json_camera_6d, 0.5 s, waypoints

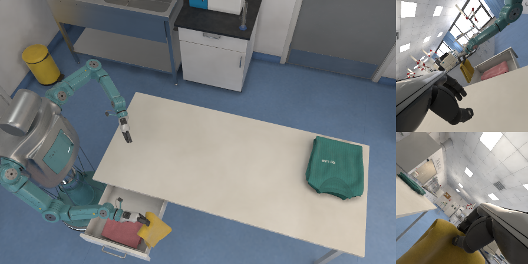R -268 478 1736, 69 53 49, 66 -19 -72, 6, tips 16 32 124, 22 51 126, 5 54 125. L -418 40 1982, 16 76 63, -33 -57 76, 30, tips 15 -25 124, 21 -70 125, 4 -70 125. Base. Camera 2678, -3 -52 -85
{"right": {"position": [-0.268, 0.478, 1.736], "rotation": [0.292, -0.823, 0.488, 0.662, -0.194, -0.724], "gripper": 0.006, "thumb": [0.016, 0.032, 0.124], "index": [0.022, 0.051, 0.126], "middle": [0.005, 0.054, 0.125]}, "left": {"position": [-0.418, 0.040, 1.982], "rotation": [-0.931, 0.327, -0.162, -0.330, -0.566, 0.756], "gripper": 0.030, "thumb": [0.015, -0.025, 0.124], "index": [0.021, -0.070, 0.125], "middle": [0.004, -0.070, 0.125]}, "base": [0.000, 0.000, 0.000]}

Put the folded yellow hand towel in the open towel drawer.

{"right": {"position": [-0.380, 0.477, 1.802], "rotation": [0.291, -0.821, 0.492, 0.735, -0.137, -0.664], "gripper": 0.000, "thumb": [0.019, 0.068, 0.108], "index": [0.018, 0.025, 0.112], "middle": [0.005, 0.042, 0.119]}, "left": {"position": [-0.418, 0.040, 1.982], "rotation": [-0.931, 0.327, -0.162, -0.330, -0.566, 0.756], "gripper": 0.029, "thumb": [0.016, -0.025, 0.124], "index": [0.021, -0.070, 0.125], "middle": [0.004, -0.070, 0.125]}, "base": [0.000, 0.000, 0.000]}
